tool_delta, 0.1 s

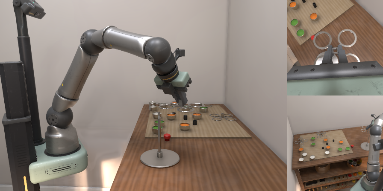R 129 179 806, 39 79 48, 78 0 -63, 15. Base. Camera 406, -1 19 98, 100 3 0

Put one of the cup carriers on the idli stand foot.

R457490468502500497493 B500500500
